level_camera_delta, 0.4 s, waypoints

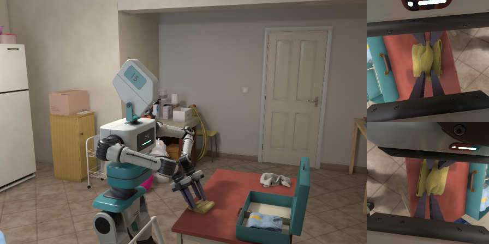R 57 861 1739, 46 86 -19, 74 -50 -46, 11. L 118 860 1822, 41 86 -29, -77 50 39, 18. Base. Camera 895, 0 21 98, 100 0 0

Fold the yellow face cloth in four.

R491498505500500501516 L491499506500501501514 B500500500
